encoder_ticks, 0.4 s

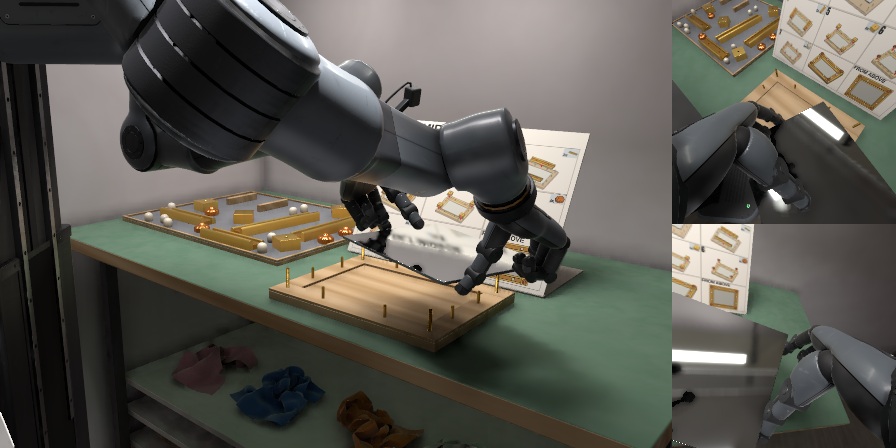R joints 36 46 -69 103 32 -38 58, 528 -16 125, -14 28 -95, 91 41 -1, 71, tips 17 -18 118, 28 95 126, 6 43 75, -13 40 67. L joints -12 8 -40 119 -25 -106 155, 404 150 147, 51 -20 -84, 35 -84 41, 71, tips 17 13 122, 29 -106 123, 6 -43 75, -13 -40 67. Torso joints 809. Base. Camera 319 -789 393, -1 97 -25, 100 1 1
2461,2566,1263,3224,2417,1611,2703,71,17,-18,118,28,95,126,6,43,75,-13,40,67,1913,2139,1597,3400,1759,837,3810,71,17,13,122,29,-106,123,6,-43,75,-13,-40,67,809,0,0,2048

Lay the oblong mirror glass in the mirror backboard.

2459,2562,1262,3229,2411,1609,2708,69,22,-18,119,28,95,127,6,43,75,-13,40,67,1915,2138,1594,3400,1761,843,3808,56,17,13,122,27,-90,127,6,-43,75,-13,-40,68,809,0,0,2071
